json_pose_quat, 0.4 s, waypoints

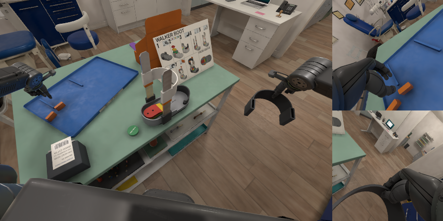R 570 -397 186, 0 0 -100, 82 -57 0, 0, tips 14 33 104, 21 43 106, 5 44 105, -8 36 47, -19 35 42. L 490 664 110, 0 0 -100, -35 -94 0, 22, tips 12 -22 105, 20 -57 106, 6 -57 105, -8 -34 55, -18 -33 50. Base. Head 8 54. Camera 126 11 605, 58 8 -81, 14 -99 0
{"right": {"position": [0.570, -0.397, 0.186], "rotation": [0.000, 0.886, 0.464, 0.001], "gripper": 0.000, "thumb": [0.014, 0.033, 0.104], "index": [0.021, 0.043, 0.106], "middle": [0.005, 0.044, 0.105], "ring": [-0.008, 0.036, 0.047], "little": [-0.019, 0.035, 0.042]}, "left": {"position": [0.490, 0.664, 0.110], "rotation": [0.001, 0.984, -0.177, 0.000], "gripper": 0.022, "thumb": [0.012, -0.022, 0.105], "index": [0.020, -0.057, 0.106], "middle": [0.006, -0.057, 0.105], "ring": [-0.008, -0.034, 0.055], "little": [-0.018, -0.033, 0.050]}, "base": [0.000, 0.000, 0.000], "head": [0.138, 0.943]}

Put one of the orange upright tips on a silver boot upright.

{"right": {"position": [0.570, -0.397, 0.187], "rotation": [-0.001, 0.886, 0.464, 0.001], "gripper": 0.001, "thumb": [0.021, 0.067, 0.083], "index": [0.013, 0.022, 0.094], "middle": [0.004, 0.032, 0.098], "little": [-0.018, 0.035, 0.042]}, "left": {"position": [0.492, 0.661, 0.073], "gripper": 0.028, "thumb": [0.012, -0.019, 0.105], "index": [0.020, -0.060, 0.106], "middle": [0.005, -0.060, 0.105]}}
